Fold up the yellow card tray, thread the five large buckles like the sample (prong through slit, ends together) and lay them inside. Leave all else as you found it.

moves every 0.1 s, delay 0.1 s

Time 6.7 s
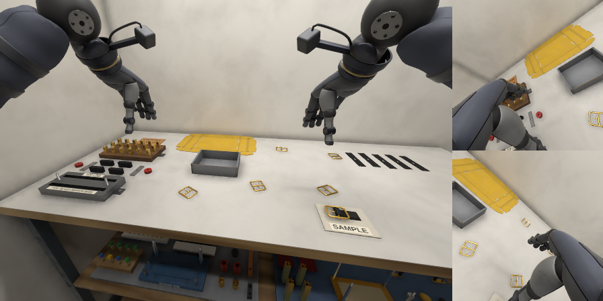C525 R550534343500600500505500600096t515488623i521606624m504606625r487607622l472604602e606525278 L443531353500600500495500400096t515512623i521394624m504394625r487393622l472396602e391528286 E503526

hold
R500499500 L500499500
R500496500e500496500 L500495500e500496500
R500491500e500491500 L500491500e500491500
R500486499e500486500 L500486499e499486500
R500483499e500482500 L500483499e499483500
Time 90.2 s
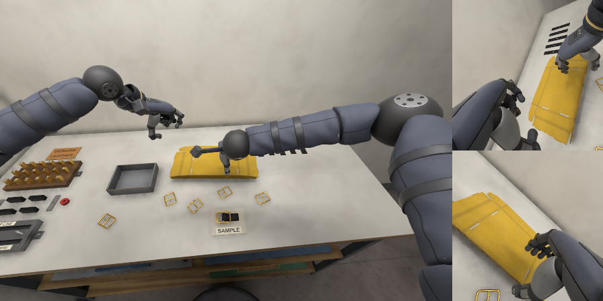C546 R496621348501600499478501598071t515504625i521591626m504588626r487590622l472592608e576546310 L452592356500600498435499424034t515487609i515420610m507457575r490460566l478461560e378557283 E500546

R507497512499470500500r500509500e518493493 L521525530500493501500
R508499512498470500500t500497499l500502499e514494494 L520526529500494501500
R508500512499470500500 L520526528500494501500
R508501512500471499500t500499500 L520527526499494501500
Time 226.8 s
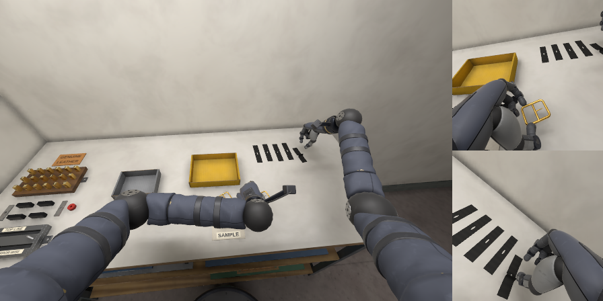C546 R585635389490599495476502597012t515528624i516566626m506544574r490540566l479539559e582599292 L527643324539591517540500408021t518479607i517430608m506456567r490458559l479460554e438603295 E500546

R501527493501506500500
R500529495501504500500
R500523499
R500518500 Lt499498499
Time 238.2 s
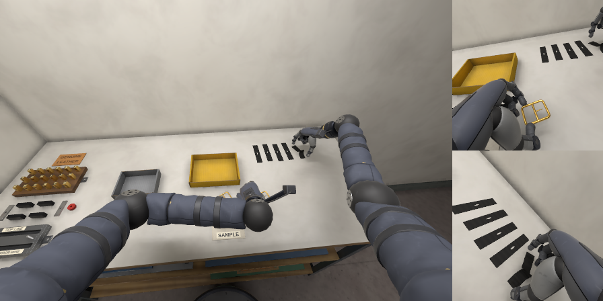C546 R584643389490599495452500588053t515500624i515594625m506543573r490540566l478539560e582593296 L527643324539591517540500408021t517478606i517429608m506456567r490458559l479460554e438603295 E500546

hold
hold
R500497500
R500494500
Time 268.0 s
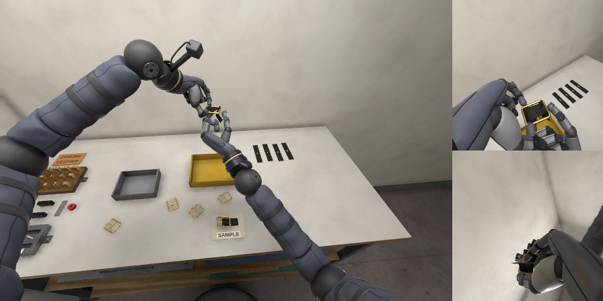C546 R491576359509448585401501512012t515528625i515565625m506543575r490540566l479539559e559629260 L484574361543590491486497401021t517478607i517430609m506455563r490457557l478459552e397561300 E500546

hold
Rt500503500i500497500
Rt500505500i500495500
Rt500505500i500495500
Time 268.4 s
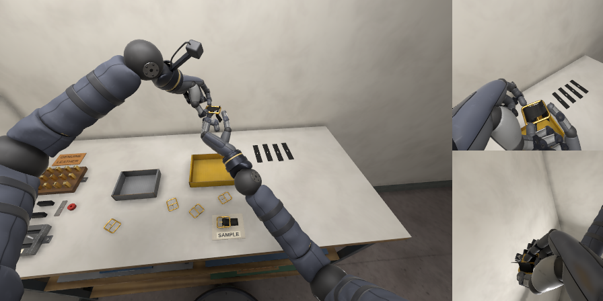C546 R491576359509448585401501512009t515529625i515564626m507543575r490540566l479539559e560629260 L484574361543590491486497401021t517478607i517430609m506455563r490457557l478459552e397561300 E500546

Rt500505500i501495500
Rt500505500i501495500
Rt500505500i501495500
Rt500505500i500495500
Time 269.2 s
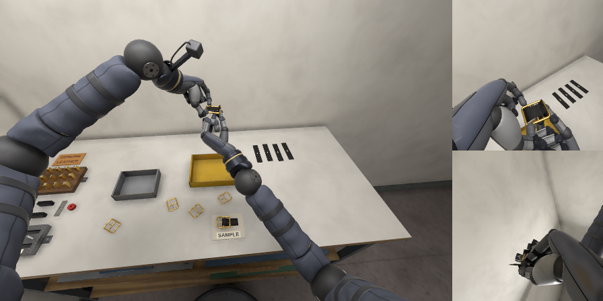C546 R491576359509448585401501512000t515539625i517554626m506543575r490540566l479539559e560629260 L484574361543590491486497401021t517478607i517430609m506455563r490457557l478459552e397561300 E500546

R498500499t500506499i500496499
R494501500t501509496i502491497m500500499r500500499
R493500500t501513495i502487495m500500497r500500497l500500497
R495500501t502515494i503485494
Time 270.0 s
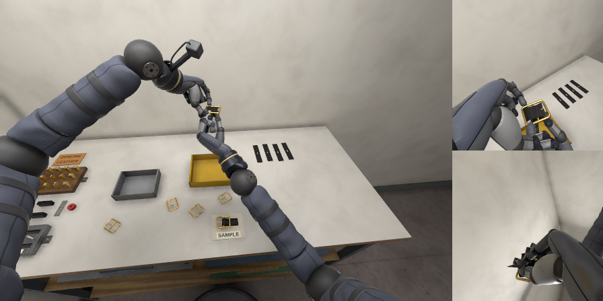C546 R488577359509448585401501512000t517539625i519552626m506544570r491540561l479540555e556629259 L484574361543590491486497401021t517478607i517430609m506455563r490457557l478459552e397561300 E500546

Rm500500497r500500497l500500498
Rm500500497l500500498
Rm500500497r499501498l500501498
Rm500500497
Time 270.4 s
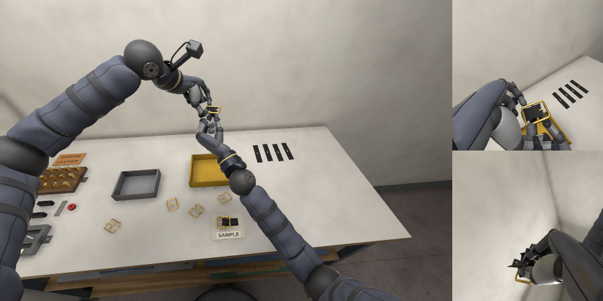C546 R487577359509448585401502512000t517539625i519552626m507544566r491540558l479540553e556629259 L484574361543590491486497401021t517478607i517430609m506455563r490457557l478459552e397561300 E500546

Rm500501498l500501499
Rm500501498r500501499l500501499
R499499500m500501499
R497500500r500502499
R495500500
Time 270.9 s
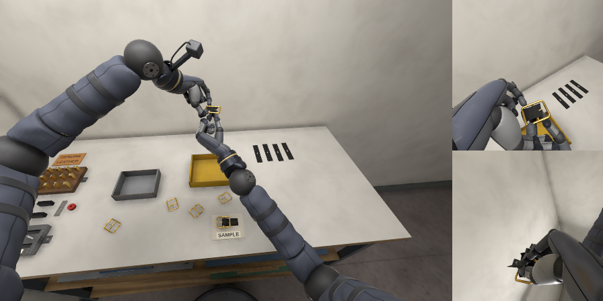C546 R487577359509448585401502512000t517539625i519552626m507545563r490541557l478542551e556629260 L484574361543590491486497401021t517478607i517430609m506455563r490457557l478459552e397561300 E500546

R495501500
R496500500
R498500500
Lt502492497l500499499
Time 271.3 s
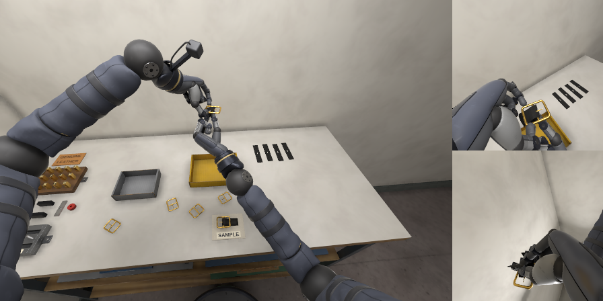C546 R485577359509448585401502512000t517539625i519552626m507545563r490542556l478542551e553629259 L484574361543590491486497401021t517478607i517430609m506455563r490457557l478459552e397561300 E500546

hold
hold
hold
hold
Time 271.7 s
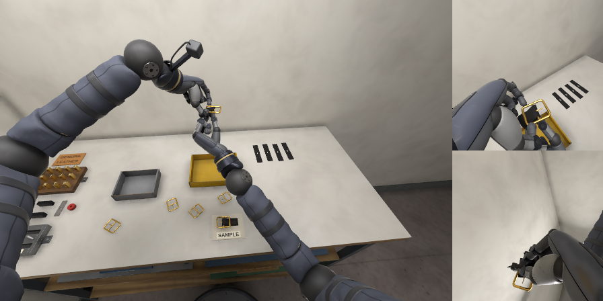C546 R485577359509448585401501512000t517539625i519552626m507545563r490542556l478542551e553629259 L484574361543590491486497401021t519479607i517430609m506455563r490457556l478458551e397561300 E500546

Rt500513495i500488495m500500501
R501500500t499503498i499498499m500499505r500498502l500500502
Rt498492499i497510500m500499509r500498505l501497505
Rt499489499i497514500m500501507r500498509l501497507
Rt499488500i496514500m500500506 Lt499491497
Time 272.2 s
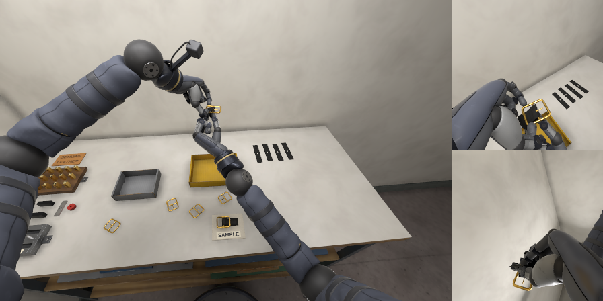C546 R485577359509448585401501512000t516538624i518554626m507544568r490541558l478541553e553629259 L484574361543590491486497401021t519479607i517430609m506455563r490457556l478458551e397561300 E500546

Rt500494500i498507500m500500502l500500504
Ri499502500m500500502l500500502
Rm500499501
R501500499
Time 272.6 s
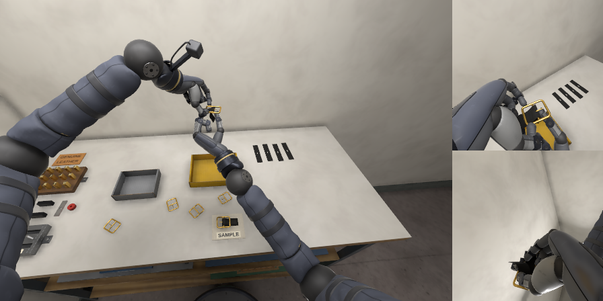C546 R485577359509448585401501512013t515527624i515566626m507544573r490540565l479539559e553629259 L484574361543590491486497401021t518478607i517430609m506455563r490457556l478458551e397561300 E500546

R503501498
R504504495
R505507490
R504511483
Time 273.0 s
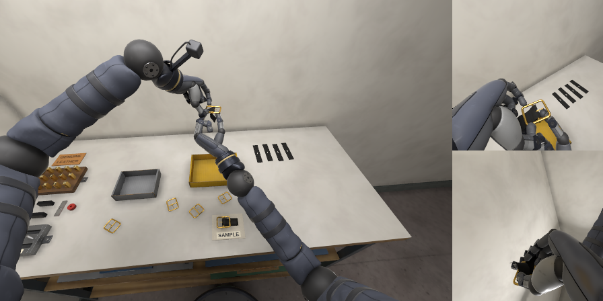C546 R486578358509448585401501512013t515527624i515566626m507543574r490540566l479539560e554630258 L484574361543590491486497401021t518478607i517430609m506455563r490457556l478458551e397561300 E500546

R503514476
R508512476496502501500e509505474
R520505481487505502500e540497503
R529501487479507503500e552490520 L501502500
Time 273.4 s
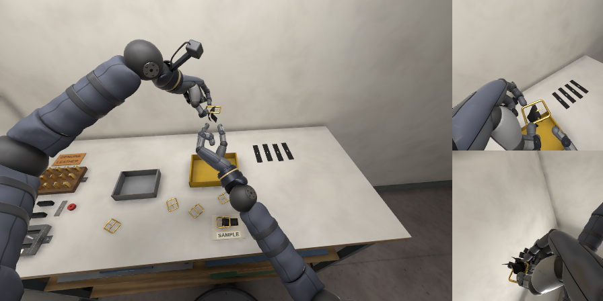C546 R489583349510450586401501513012t515527624i515566626m507543574r490540566l479539560e555633247 L484574361543590491486497401021t518478607i517430609m506455563r490457556l478458551e397561300 E500546

R533503491474508505500e540489521 L501512501500499500500
R534503493472509506500e522491517 L500525500501497500500
R532504495471509507500 L497541498502496500500
R530504497471510508500 L496553498502496500500
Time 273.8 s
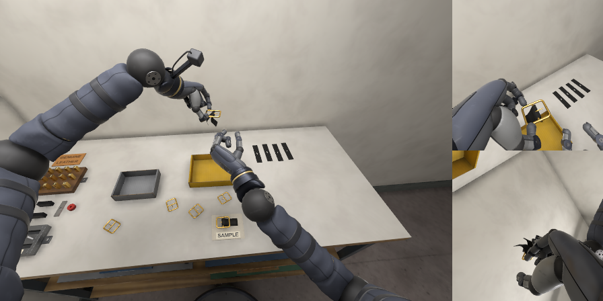C546 R502585345523484596403501524012t515527624i515566626m507543574r490540566l479539560e571628255 L484579361543590493488497401021t518478607i517430609m506455563r490457556l478458551e395564298 E500546

R530504499471510509500 L497560498501496500500
R531505501471510510500 L498561499501496500500e496527488
R531506503472510511500e492490525 L499561498501496500500e497526488
R530506503473510512500e500485529 L498560498502496500500e500527487
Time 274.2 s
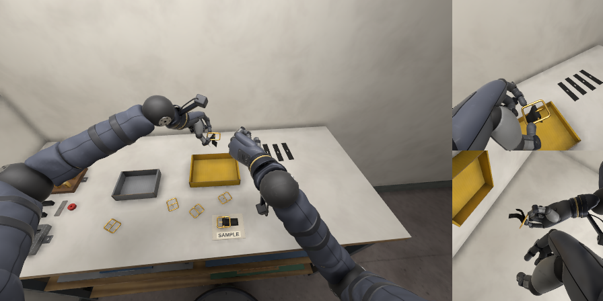C546 R517588344535528589407501536012t515527624i515566626m507543574r490540566l479539560e569626263 L483604360543590497494500400021t518478607i517430609m506455563r490457556l478458551e393576294 E500546

R530505503473510513500e505483529 L498560498502496500500e503528487
R529505504473510514500e501485526 L499559499501497500500
R529505506474510515500e506484523 L500548499501497500500
R528506507475510516500e506485519 L500535499i502510495
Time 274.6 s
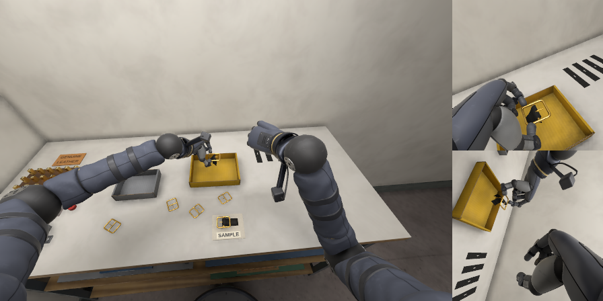C546 R529593345537567564413501549012t515527624i515566626m507543574r490540566l479539560e570620274 L482630360543590501499501400021t518478607i517430609m506455563r490457556l478458551e394588288 E500546

R528506506476510517500e502488515 L500519499r500500499
R526506506476510518500e509487513 Li502510496
R523506506477509518500e522484511 Lt499492497
R521505506478509518500e529483507
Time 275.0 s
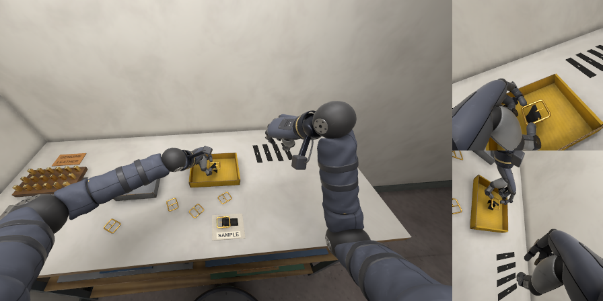C546 R541596346523593530421500561012t515527624i515566626m507543574r490540566l479539560e573614281 L482640359543590502501502400021t518479607i517430608m506455563r490457556l478458551e396593286 E500546

R516504505482508516500e525486503
R510502503488506512500e518491501
R503501501494503507500e509496500 L499500500
R500499500
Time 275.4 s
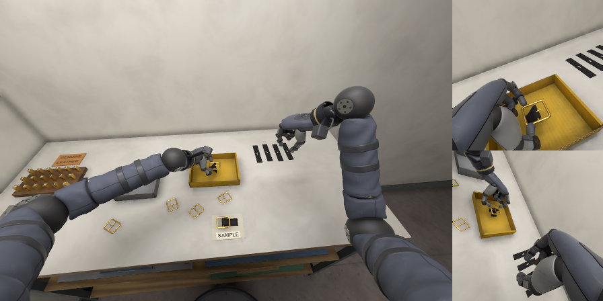C546 R547599347502600502428500570012t515527624i515566626m507543574r490540566l479539560e583608283 L482640359543590502501502400021t517478607i517430609m506455563r490457556l478458550e395593286 E500546

R499499500500500500500
hold
L501500500
L505503500
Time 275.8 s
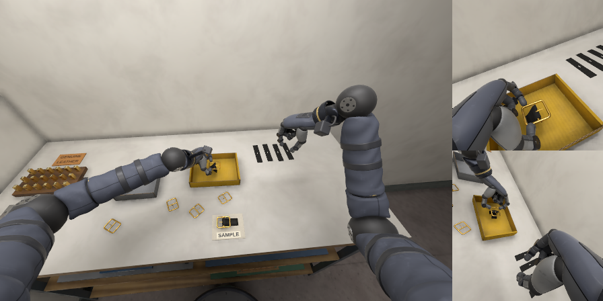C546 R547598347500600500429500570012t515527624i515566626m507543574r490540566l479539560e584608283 L482640360543590502501502400021t517478607i517430609m506455563r490457556l478458550e396592286 E500546

L509507501500499501500
L512509501
L513508501500500500500
L515506501
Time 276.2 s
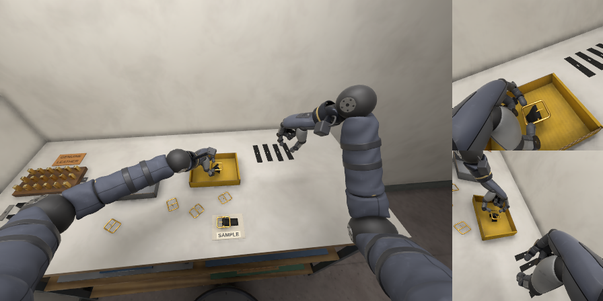C546 R547598348500600500429500570012t515527624i515566626m507543574r490540566l479539560e584608283 L485642360542591503502502400021t517478607i517430609m506455563r490457556l478458550e399594287 E500546

L515506501
L516509501
L515512501
L513514500
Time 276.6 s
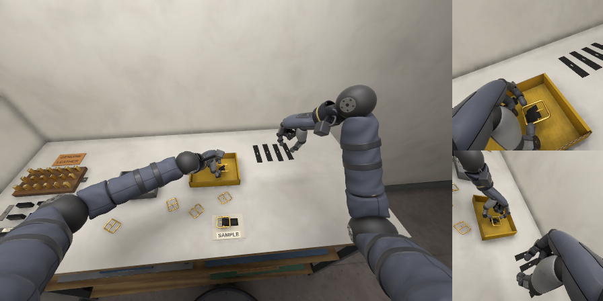C546 R547598348500600500429500570012t515527624i515566626m507543574r490540566l479539560e584608283 L492645361543590502501502400021t517478607i517430609m506455563r490457556l478458550e404597289 E500546

L511515500
L508513500
L505510500
L503506500
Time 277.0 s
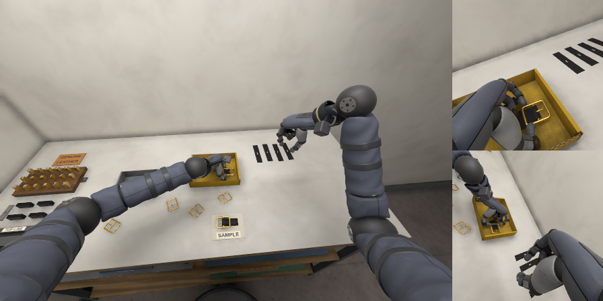C546 R547598347500600500429500570012t515527624i515566626m507543574r490540566l479539560e584608283 L497652361543590502501502400021t517478607i517430609m506455563r490457556l478458550e410601289 E500546

L501502500
Lt501492497i501509496
hold
Lt501493498i501508497
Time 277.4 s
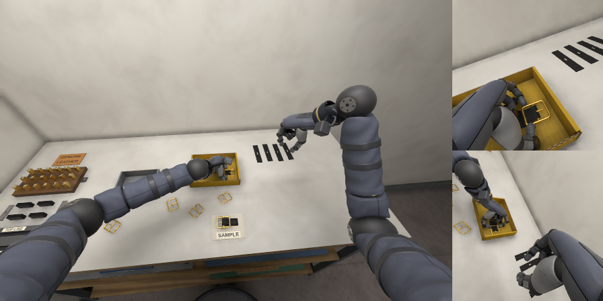C546 R547598348500600500429500570012t515527624i515566626m507543574r490540566l479539560e584608283 L497653361543590502501502400021t517478607i517430608m506455563r490457556l478458550e411602289 E500546

Lt500497499i501503499
Lt499501500i500499500
Lt499502500i500498500
Lt499504500i500496500
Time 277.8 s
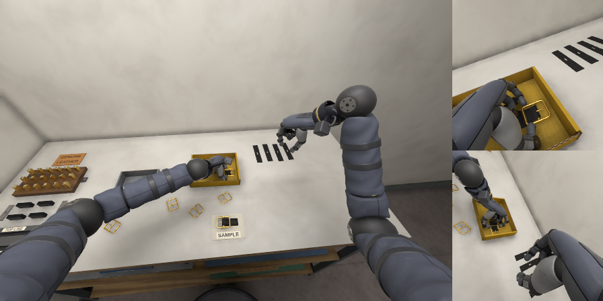C546 R547598347500600500429500570012t515527624i515566626m507543574r490540566l479539560e584608283 L497653361543590503501502400022t518479607i517430609m506455563r490457556l478458550e411602289 E500546

Lt499505500i500494500m500501502r500501502l500501501
Lt499502499i499496499m500502506r500501504l500501503
Lm500502507r500502507l500501505
L500499500m500501507l501501503
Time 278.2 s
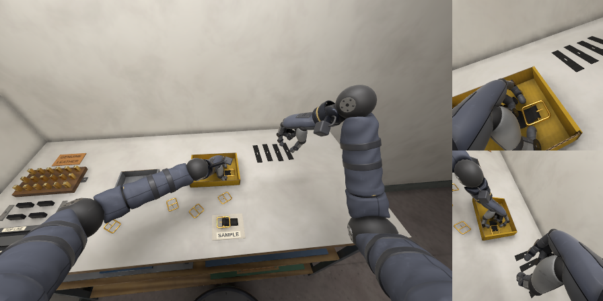C546 R547598348500600500429500570012t515527624i515566626m507543574r490540566l479539560e584608283 L497653361543590503501502400028t516483607i517424608m506456566r490458558l478459552e411602289 E500546

L500495500m500500505r500500502l502503504
L500487500r500500502l501502503e497493504
L500472500m500499502r500500502l500501504e494487507
L500458500r500500502l500500502e492483509
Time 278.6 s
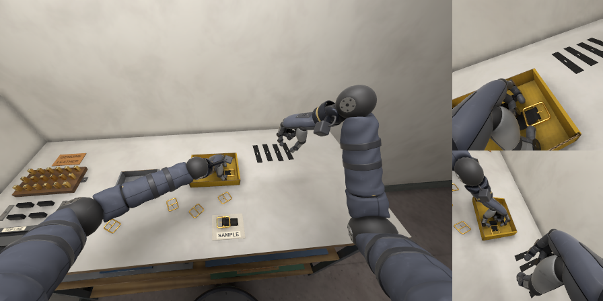C546 R547598347500600500429500570012t515527624i515566626m507543574r490540566l479539560e584608283 L497651361543590503501502400027t516483606i516424608m506457573r490459563l479461557e410600289 E500546

L500449500m500500501r500500502e492480511
L500448500e494478512
L500465500l500500501
L500487500
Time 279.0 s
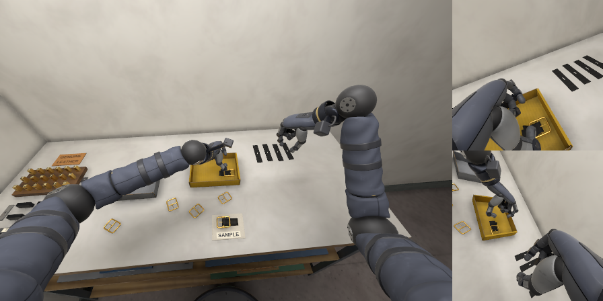C546 R547598348500600500429500570012t515527624i515566626m507543574r490540566l479539560e584608283 L497630361543590503502502400028t516483606i516424608m506456574r490459565l479461559e407592294 E500546

hold
R500500500
L500501500t500497500i500503500
L496508499500500506500t501488500i501512500
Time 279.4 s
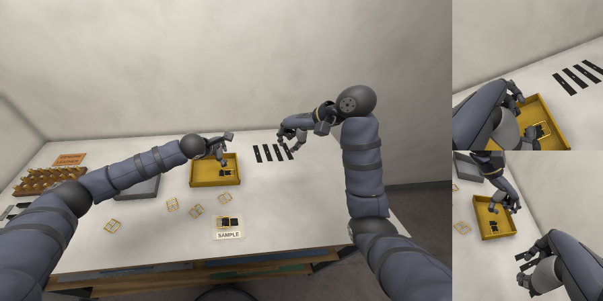C546 R547598347500600500429500570012t515527624i515566626m507543574r490540566l479539560e584608283 L497627361543590503501502400028t516483606i516424608m506456574r490459566l478461560e406591295 E500546

L492516499500500512500
L490520499500499514500i501511500
L490521499500499514500t501496500i501505500
L493524499500500510500t501496500i501503500
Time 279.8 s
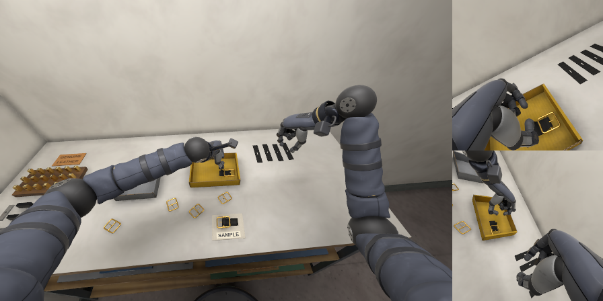C546 R547598347500600500429500570012t515527624i515566626m507543574r490540566l479539560e584608283 L493634360527596503502502400009t517471606i518437608m506457574r490459566l478461560e408591296 E500546

L497527499t500503499i501504498m500500499l501499499
L499526499t500502500i500501500m499500500l501500500e503508496
L500521500t500500499i500501500e502506497
L500516500t501493497i501506497m500500498r500500498l500500498e502506497
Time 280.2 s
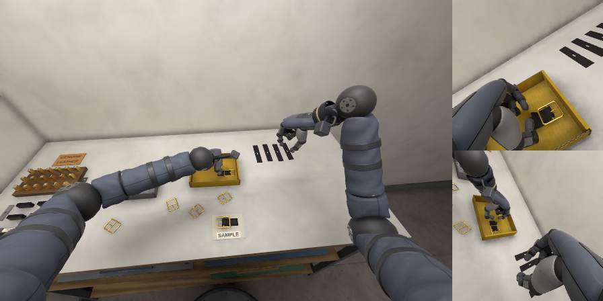C546 R547598347500600500429500570012t515527624i515566626m507543574r490540566l479539560e584608283 L492645360521598503501502400008t517471606i518440607m506457574r490459566l479461560e410594295 E500546

L500514500t500497500i499500500m501500500r500501500l500499500e502505497
L500511500t500495499i500504499m500500499r500500499l500500499
L500510500t500501502i499496502m500500501r500500501l500500501
L500508500t500501501
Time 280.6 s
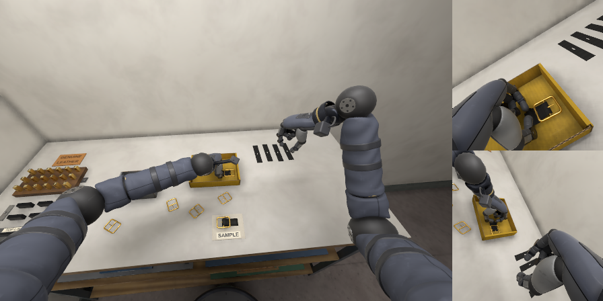C546 R547599347500600500429500570012t515527624i515566626m507543574r490540566l479539560e584608283 L492651360521598503501502400001t518465605i519443606m506457573r490460565l479461559e411596294 E500546

L500506500
L500505500
L500504500
L500503499
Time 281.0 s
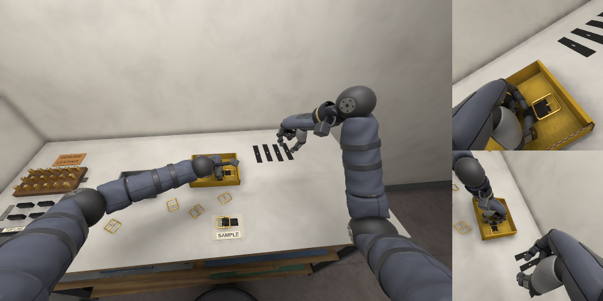C546 R547599348500600500429500570012t515527624i515566626m507543574r490540566l479539560e584608283 L492654360521598503501502400004t518467606i518439608m506457574r490460566l479461559e412597293 E500546

hold
L500498500
L500495500
L500489500
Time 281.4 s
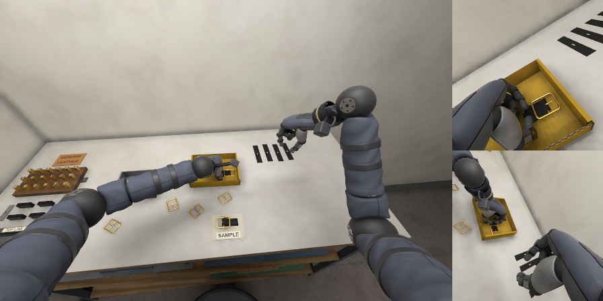C546 R547599347500600500429500570012t515527624i515566626m507543574r490540566l479539560e584608283 L492654360521598503501502400004t518467606i518439608m506457574r490460566l479461559e412597293 E500546

L500484500
L500474500
L500467500e494485508
L500475500
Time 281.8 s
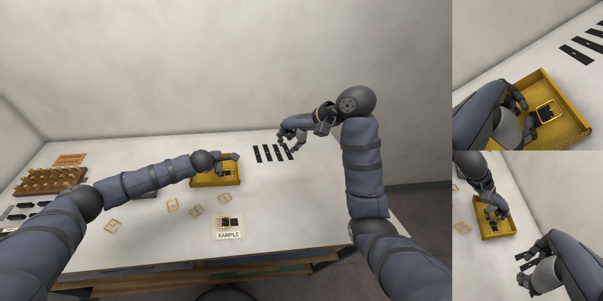C546 R547599347500600500429500570012t515527624i515566626m507543574r490540566l479539560e584608283 L492645360522598503501503400004t518467606i518439608m506457574r490460566l479461559e411595294 E500546

hold
L500499500
hold
L500501500t500504500i500496500
L500508500t499511501i499488500
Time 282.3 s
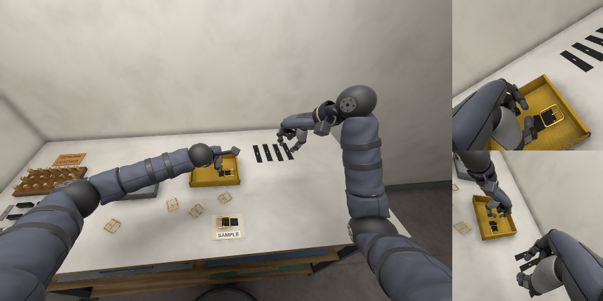C546 R547598347500600500429500570012t515527624i515566626m507543574r490540566l479539560e584608283 L492640360521598503501502400004t518467606i518439608m506457574r490460566l479461559e410592296 E500546

L500516501t498513501i498487500
L500519501t499509500
L500517501
L500515500
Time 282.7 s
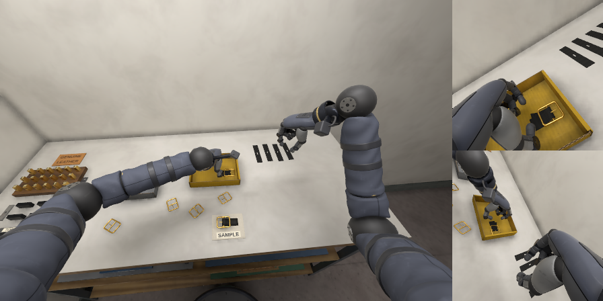C546 R547598347500600500429500570012t515527624i515566626m507543574r490540566l479539560e584608283 L492646361521598502501502400023t516480607i516426608m506457574r490460566l479461559e411594295 E500546

L500513500
L499512499
L500510500
L500507500
